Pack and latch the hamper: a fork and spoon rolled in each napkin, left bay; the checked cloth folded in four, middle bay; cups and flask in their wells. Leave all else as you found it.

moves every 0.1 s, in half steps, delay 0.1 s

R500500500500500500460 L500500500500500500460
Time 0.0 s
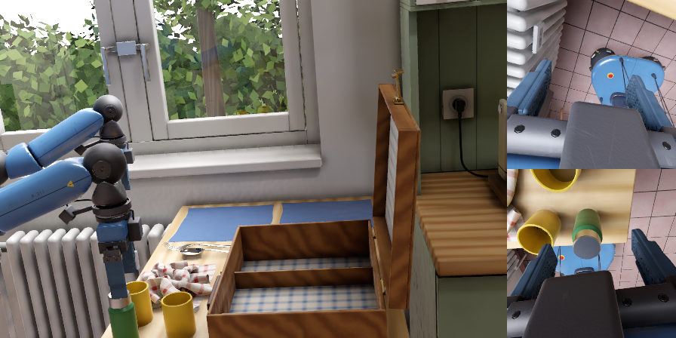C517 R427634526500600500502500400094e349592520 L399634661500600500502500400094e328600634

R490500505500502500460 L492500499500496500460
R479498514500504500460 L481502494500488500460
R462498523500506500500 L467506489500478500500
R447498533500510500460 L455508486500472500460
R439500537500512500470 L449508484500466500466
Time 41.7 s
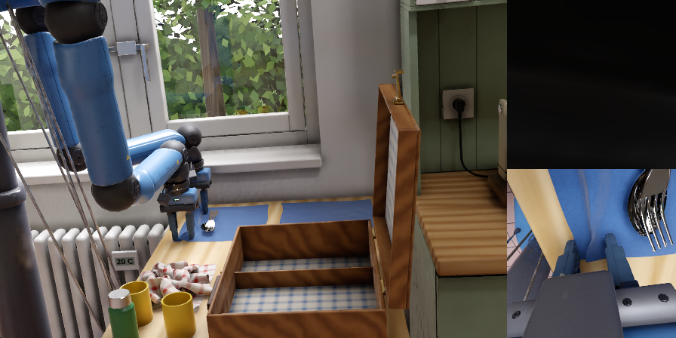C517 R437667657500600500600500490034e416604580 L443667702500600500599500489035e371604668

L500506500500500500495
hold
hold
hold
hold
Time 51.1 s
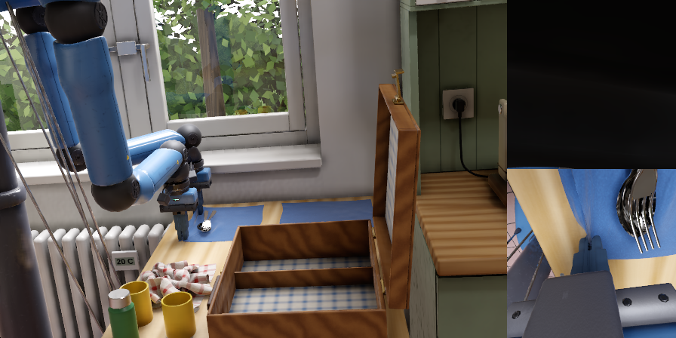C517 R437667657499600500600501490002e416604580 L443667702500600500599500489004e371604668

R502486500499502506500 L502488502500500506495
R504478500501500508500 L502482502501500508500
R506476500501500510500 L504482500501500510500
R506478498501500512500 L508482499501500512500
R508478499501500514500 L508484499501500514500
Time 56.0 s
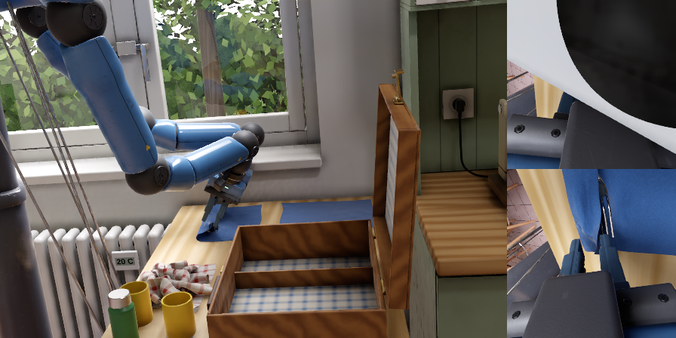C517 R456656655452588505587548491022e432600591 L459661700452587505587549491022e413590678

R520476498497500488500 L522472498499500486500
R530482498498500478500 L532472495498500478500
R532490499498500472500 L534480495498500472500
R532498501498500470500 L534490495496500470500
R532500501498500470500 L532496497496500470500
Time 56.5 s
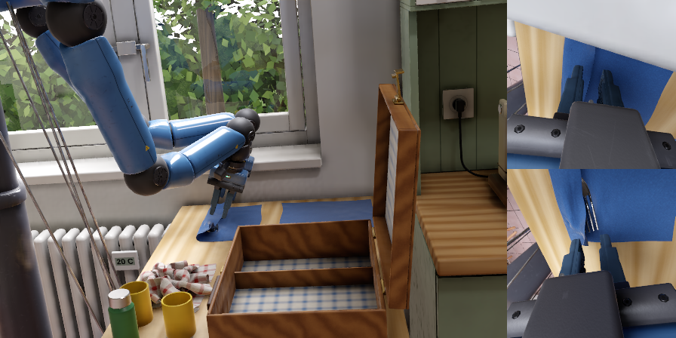C517 R463651655468595503594532490022e431600591 L467655699469595504594531490022e408593677

R530504501495500468500 L532500497498500470500
R530520501495500468500 L532510497498500470500
R528536502498500472500 L532520497498500470500
R520534502498500478500 L524520498498500478500
R514524501499500486500 L514514499499500486500
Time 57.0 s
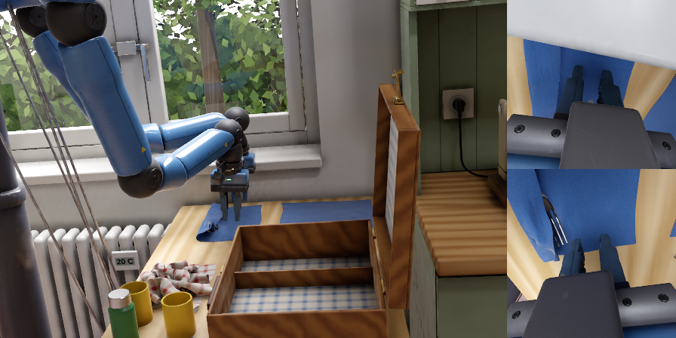C517 R471657655495600500599505490022e428601590 L475658699496600501599504489022e401596676

R506512501 L506508500
R502504500500500498500 L502504500500500498500
hold
hold
R498506500 L498506498
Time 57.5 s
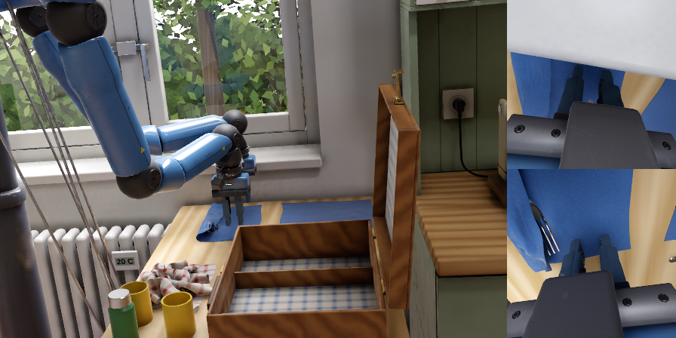C517 R472659655500600499599500490022e427601590 L477659699500600500599500489022e400597676

R498514500 L498514498
R496522500 L498522500
R496526500502500500500 L498526500
R498524498 L498524500
R498516498 L498516500
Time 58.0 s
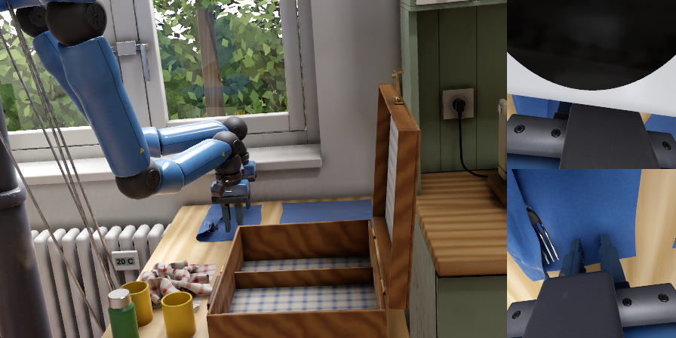C517 R471664655500600500599500490022e427601589 L476664699500600500599500489022e400597676

hold
R500502500
hold
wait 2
L500502500
R498502500 L500504500
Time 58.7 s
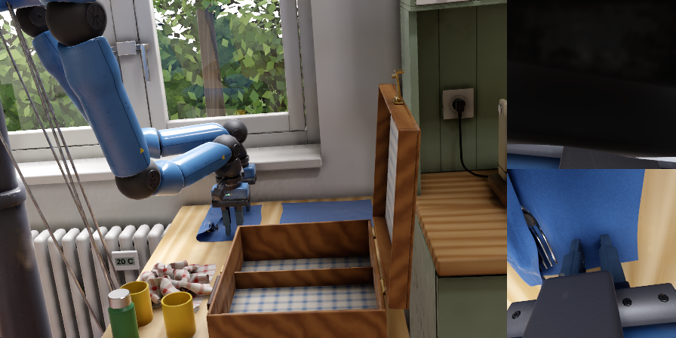C517 R471666655500600500599500490022e427601589 L476666699500600500599500489022e400597676

hold
L500502498
L500504498
R500500500 L500504500
hold
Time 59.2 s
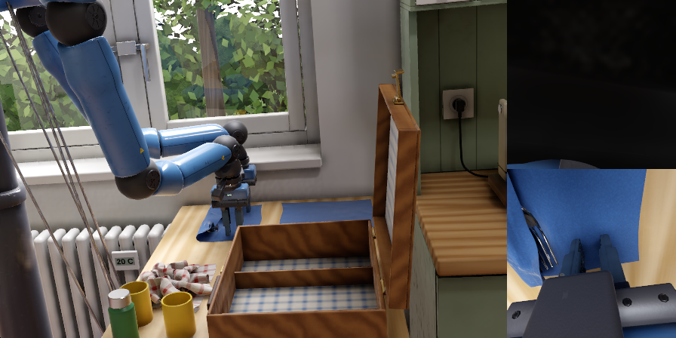C517 R471666655500600500599500490022e427601589 L476667698500600500599500489022e400597676

hold
R502500500
R502502498 L500504496
R503502494 L501504494
R503502488 L503504490
R505502486 L505502486
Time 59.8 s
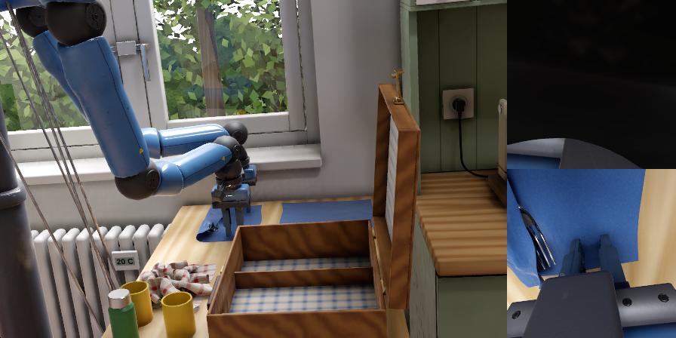C517 R472667655500600500599500489022e427601589 L476667698500600500599500489022e400597676

R505502486 L505502484
R505502486 L505504484
R505502484 L505504484
R505504484 L505504484
R507504483 L505504486
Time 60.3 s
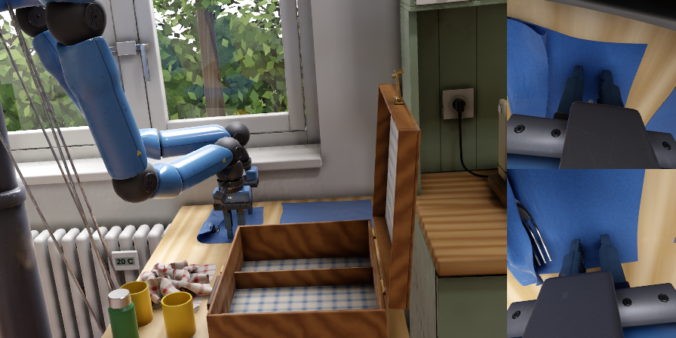C517 R473667651500600501599500490022e426602586 L478667694500600500599500489022e401597675

R505504486 L505504486
R503504488 L505504488
R503504490 L503504492
hold
L500504498
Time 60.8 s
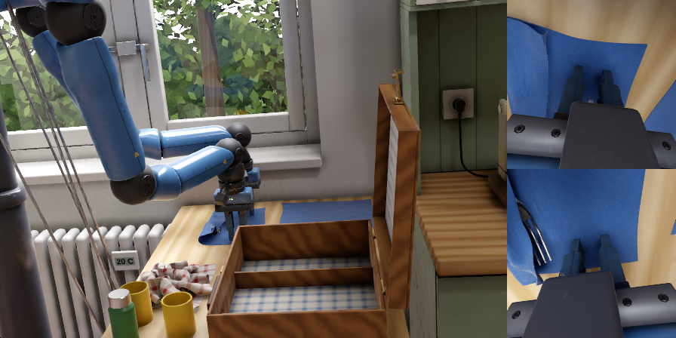C517 R474667648500600501599500490022e425602584 L479667691500600500599500489022e402597674

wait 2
R500492498 L498494498
R498478498 L496484500498500500500
R494462499 L493470507
R488456497498500500500 L485466511
R490470497 L489478507
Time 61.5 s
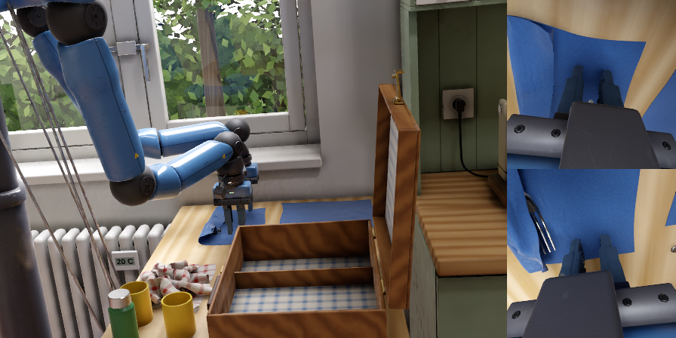C517 R473661647500600500599500490022e425603584 L478662692500600499599500489022e400597674

L494492502
hold
hold
hold
hold
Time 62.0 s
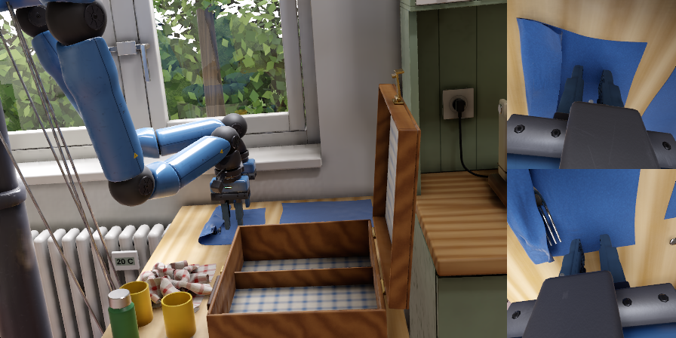C517 R472658647500600499599500490022e424603583 L476660692500600499599500489022e399598674

R482488498500500500484 L481492512500500500484
R463478493 L462484525
R453482492 L452488530
R449490494 L452494526
R445498495 L456498522
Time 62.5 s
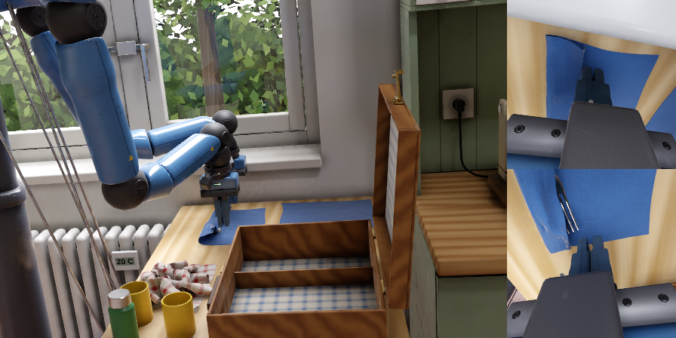C517 R464655646500600499599500490002e421604580 L469658698500600499599500489002e393600674

R448502496 L459502519
R460504497 L469504513
R474504498 L483504507
R488502499 L492502503
R496500500
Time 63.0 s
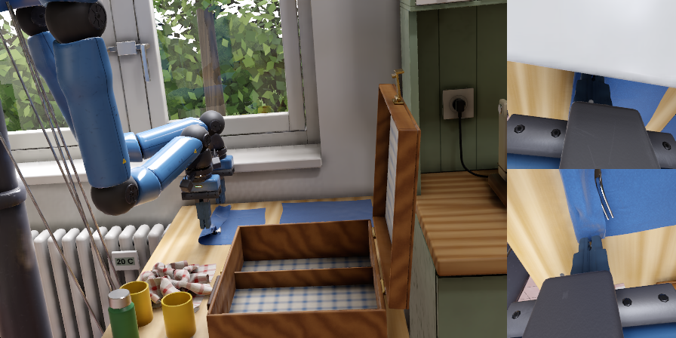C517 R454656645500600499599500490002e417604575 L460659701500600499599500489002e386602673

hold
hold
R500506500 L500504500
R502514500 L500508502
R502520502 L502512502
R504526504 L504516502
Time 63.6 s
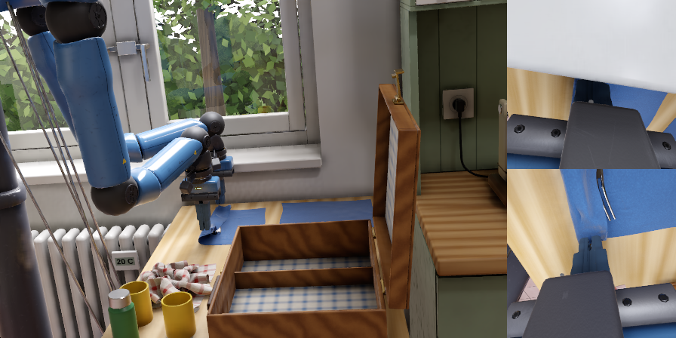C517 R454657645500600499599500490002e417604575 L460660701500600499599500489002e386602673

R504528502502500500500 L504518502
R504526502 L502518500
R502522500 L502514500502498500500
R502514500 L500508500
L500504500500500500500
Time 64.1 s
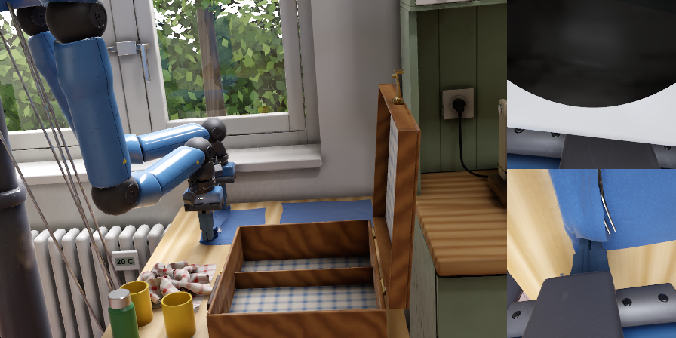C517 R455664646500600500599500490002e417604575 L461664702500600500599500490002e386602674

hold
hold
R500500500
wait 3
R500502500
L500502500
hold
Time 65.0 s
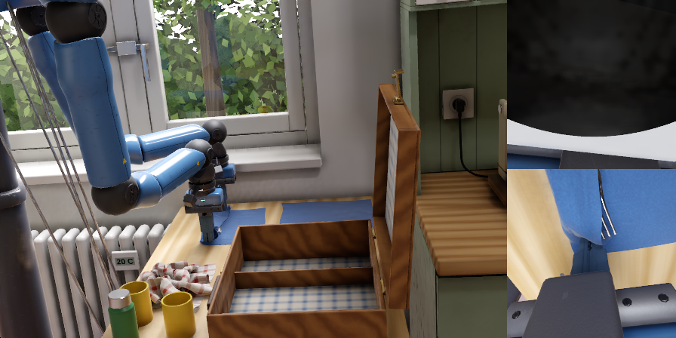C517 R455665646500600500599500490002e417604575 L461665702500600500599500490002e386602674

hold
L500498500
hold
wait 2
R498500500 L498500500
R494500500 L494502500
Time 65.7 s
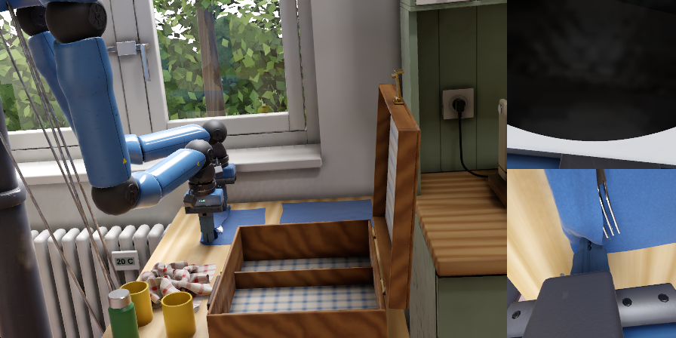C517 R455665646500600500599500490002e417604575 L461665702500600500599500490002e387602674

R488500501 L488502501
R484500501 L484500501
R482502501 L482502501
R482502501 L482502501
R482502501 L482502501
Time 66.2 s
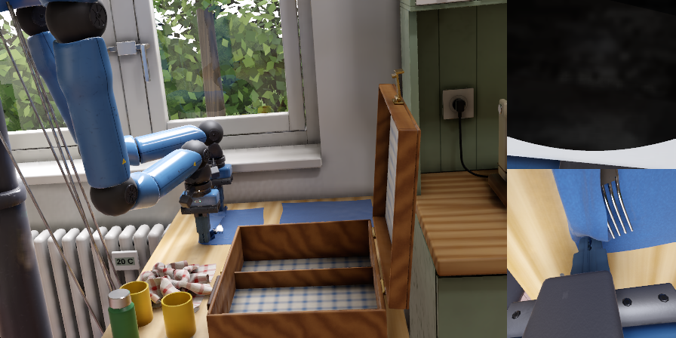C517 R452666646500600500599500490002e416604574 L458665702500600500599500490002e384602673

R482502503 L482502501
R486502503 L484502501
R490502501 L488502501
R494500500
hold
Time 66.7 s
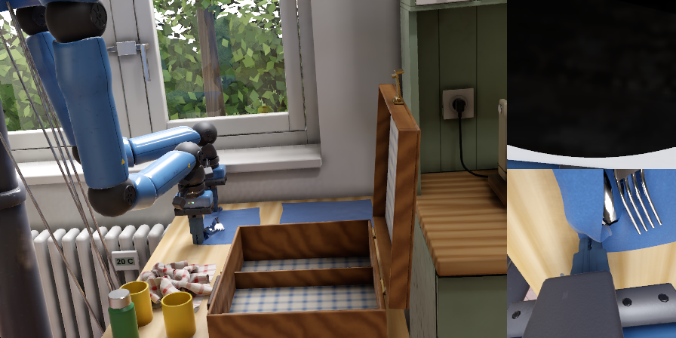C517 R448666647500600500599500489002e415604573 L454665702500600500599500490002e380603672

L498502500
hold
hold
hold
R496500500
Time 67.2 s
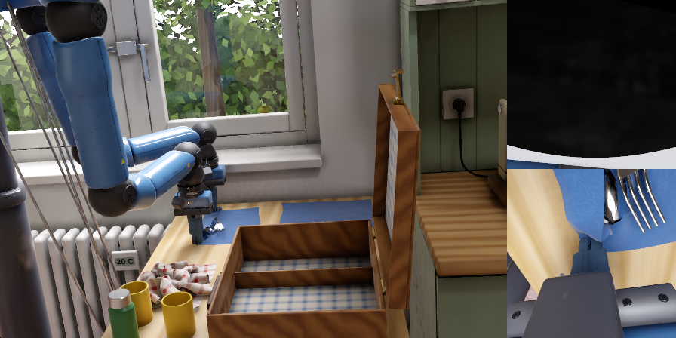C517 R447666647500600500599500490002e415604573 L454665703500600500599500490002e380603672

R492502501
R488504501
R484502501
R480502502
R478502502
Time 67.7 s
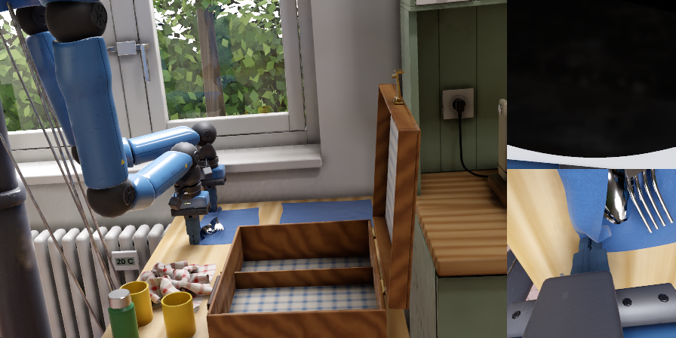C517 R445666647500600500599500489002e415604573 L454665703500600500599500490002e380603672

R478502502
R478502502
R478502502
R478502502
R480502502
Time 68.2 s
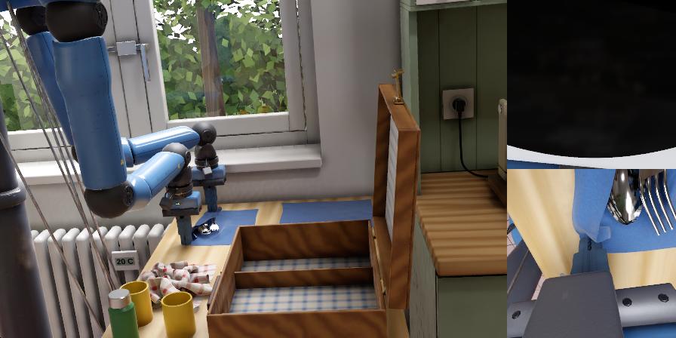C517 R439666648500600500599500489002e414604571 L454665703500600500599500490002e380603672

R486502501
R490502501
hold
hold
hold
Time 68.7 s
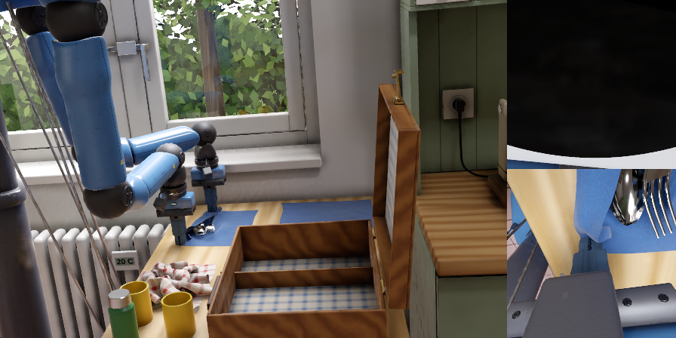C517 R436666648500600500599500490002e414604571 L454665703500600500599500490002e380603672

hold
R500484498 L498488500
R500464500 L494472499
R502456504 L475456494
R505458508 L453446490500502500500
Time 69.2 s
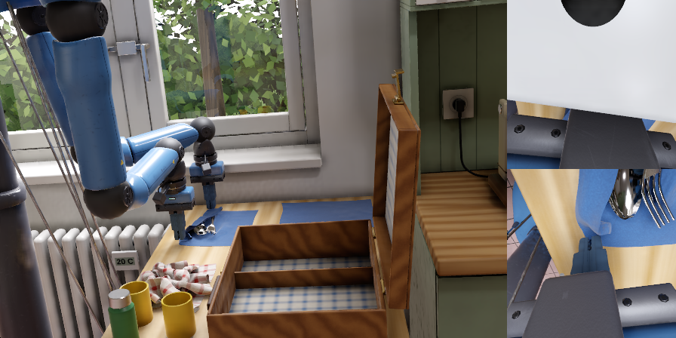C517 R436661648500600500599500490002e414605571 L452661702500600500599500490002e379603672

R509470511 L433452488
R512482519 L423462488
R521488532 L419466491
R532490546 L419468493
R541492559 L427474494
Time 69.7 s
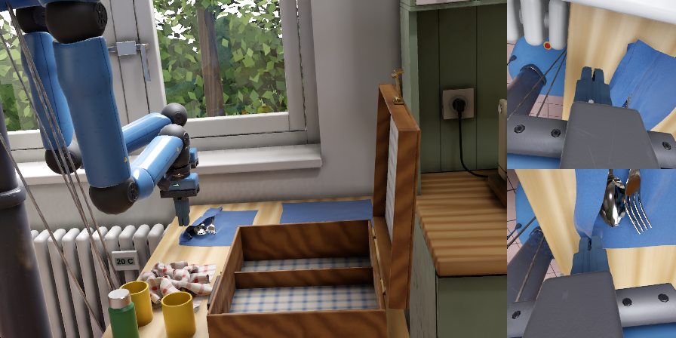C517 R440655654500600500599500490002e416604576 L433649699500600500599500489002e364605665

R546494570 L437480495
R547494576 L452488496
R544494573 L464492497
R533496557500500498500 L478496498
R521498538 L488498499
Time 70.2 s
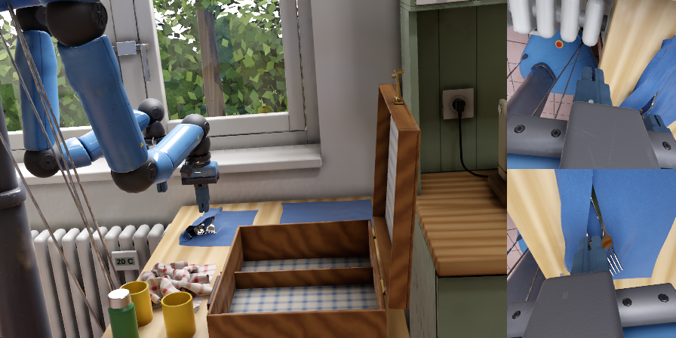C517 R452654673500600500599500489002e424600596 L419645698500600500599500489002e353603658

R509498517
R502498504
hold
hold
R500506496500496500513
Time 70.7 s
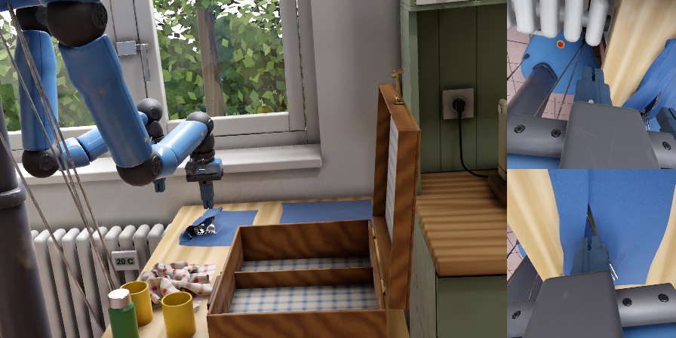C517 R454653676500600500599500490002e426598602 L418645698500600500599500489002e352603657

R501514494500490500500
R505524490500484502500
R505532490500484502500
R503536494500490500500
R500536498
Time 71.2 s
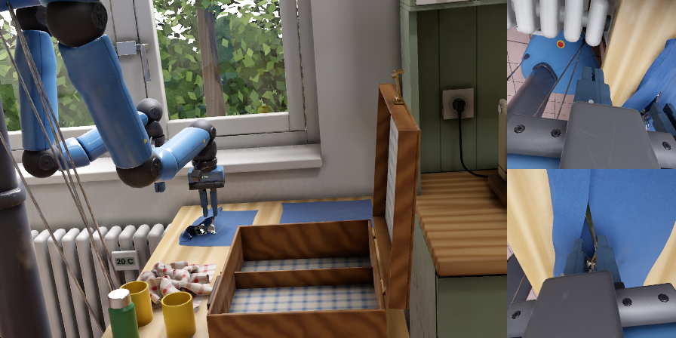C517 R455660674499600500600501500015e426598600 L418645698500600500599500489002e352603657

R500528500
R500518500
R500508500
hold
hold
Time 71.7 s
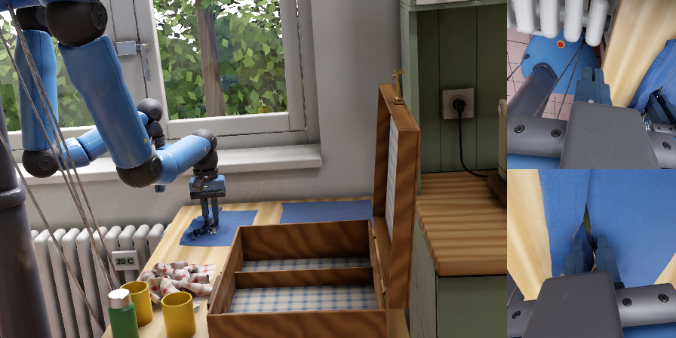C517 R455665674500600500600500501015e426598600 L418645698500600500599500489002e352603657

hold
hold
hold
R500500500500500500485
hold
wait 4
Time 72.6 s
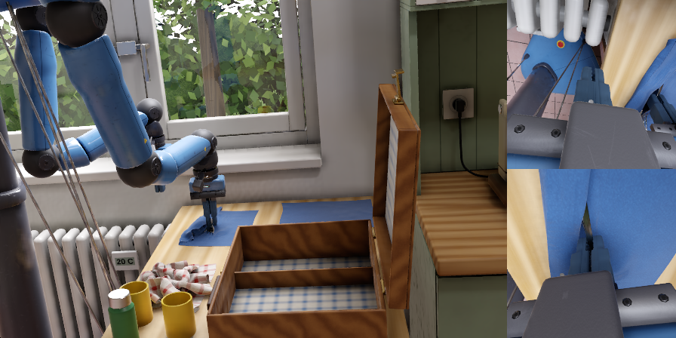C517 R455665674500600500600500501006e426598600 L418645698500600500599500489002e352603657

hold
hold
R516490497502504500500
R536480493502508500500
R557472491500510500500
R577470490500512498500
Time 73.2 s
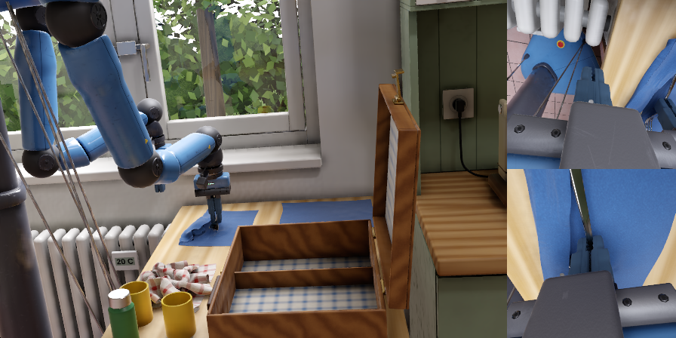C517 R460662673500600501600500497006e427598600 L418645698500600500599500489002e352603657

R587476489500510500500
R589484489500508500500
R590490491
R590494491
R590498491
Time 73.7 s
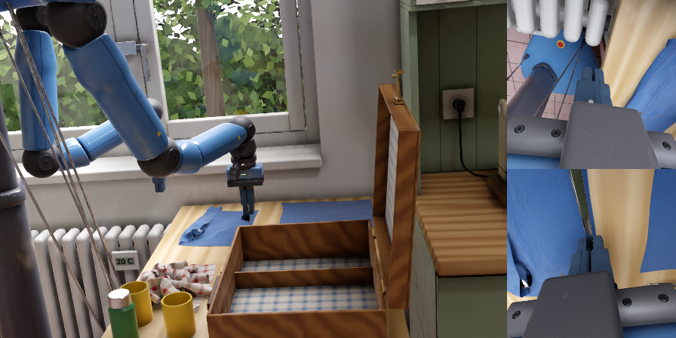C517 R484658670500600501600500490006e437594604 L418645698500600500599500489002e352603657

R592504490
R590514491
R580522493
R550528496
R522530498
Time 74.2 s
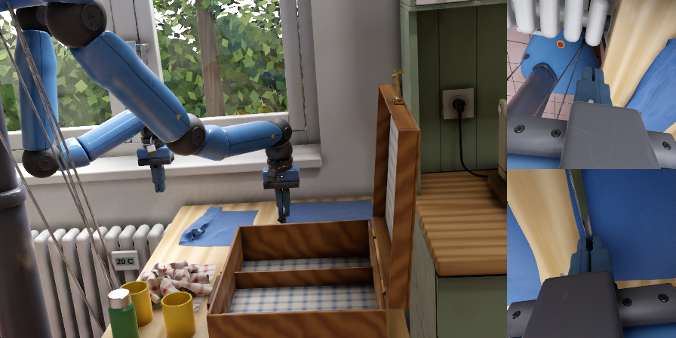C517 R507661668500600501600500490006e452585611 L418645698500600500599500489002e352603657

R504520498
hold
R498498500
hold
R500500500500502500511
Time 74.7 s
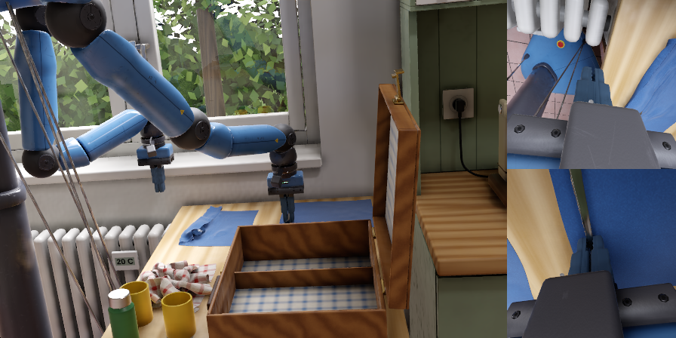C517 R508665668500600501600500490006e455582612 L418645698500600500599500489002e352603657

hold
hold
hold
hold
hold
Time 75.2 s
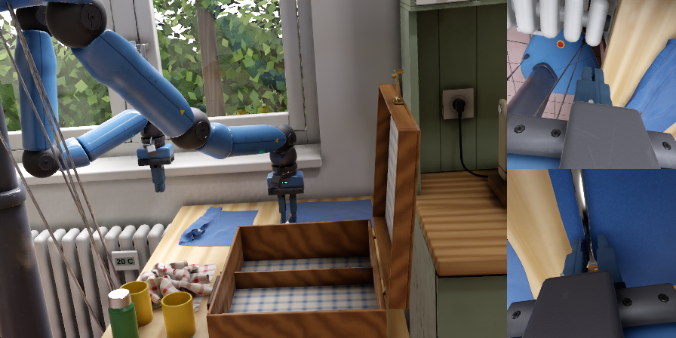C517 R508665668500600501599500489017e455582612 L418645698500600500599500489002e352603657

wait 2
R498480500
R492462503498498500500
R468458503
R440466503
R422478504
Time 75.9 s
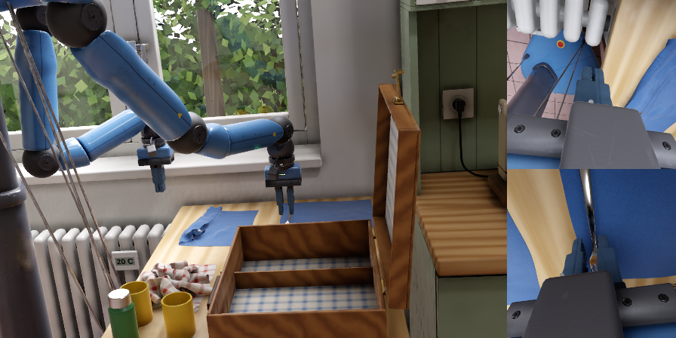C517 R506659668500600500600500490017e452585610 L418645698500600500599500489002e352603657

R414488505
R410494505
R412498505
R412500505
R412502505
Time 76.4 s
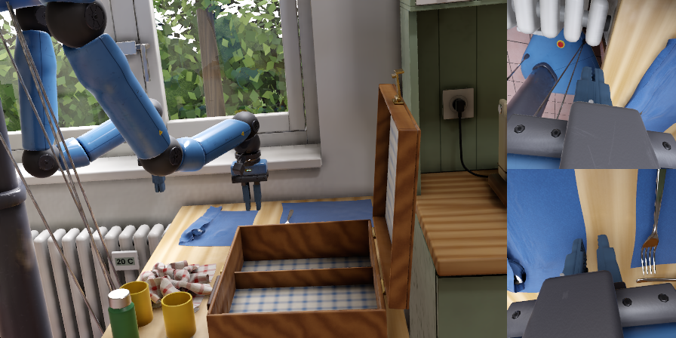C517 R483655670501600500600499490017e437594604 L418645698500600500599500489002e352603657

R412502507
R416504505
R436504503
R458504502
R480502502
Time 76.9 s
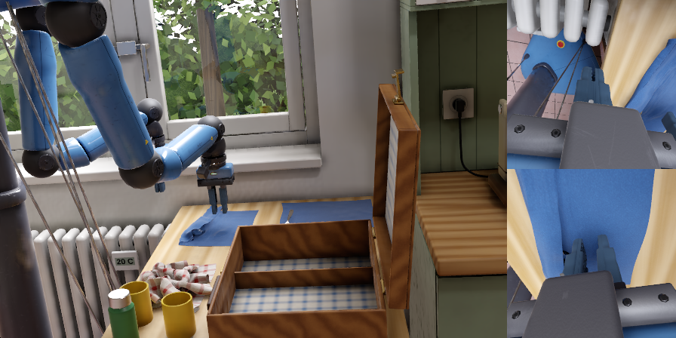C517 R461656671501600500600499490017e427599598 L418645698500600500599500489002e352603657

hold
hold
hold
hold
R500504502500500500519
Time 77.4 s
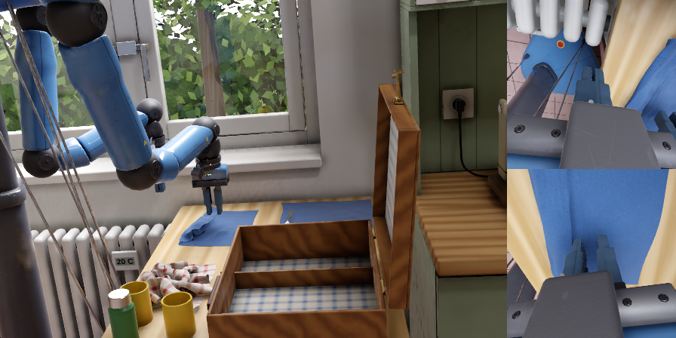C517 R458656671500600500600500490017e426599598 L418645698500600500599500489002e352603657

R502512502
R502520502500502500500
R502526504
R492522505
R480512502
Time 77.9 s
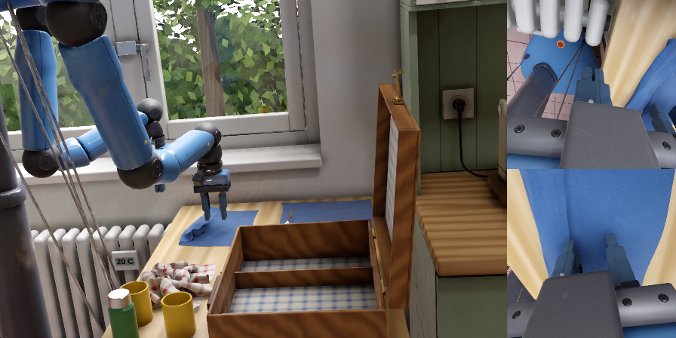C517 R458661672500600500599500489036e427599599 L418645698500600500599500489002e352603657

R474506502
R472502502
R470500502
R472500502
R478500502
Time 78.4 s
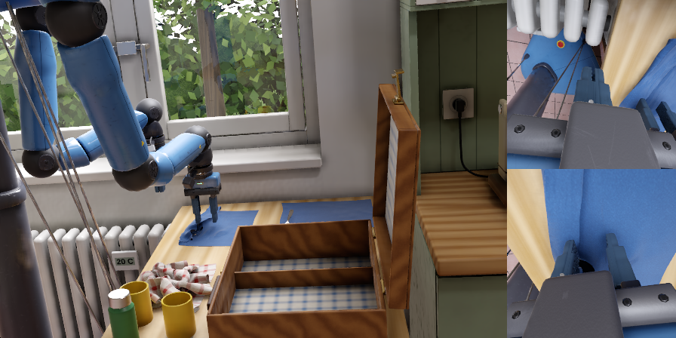C517 R451662673500600500599500489036e424599598 L418645698500600500599500489002e352603657

R486500501
hold
hold
hold
R494500500
R488500501
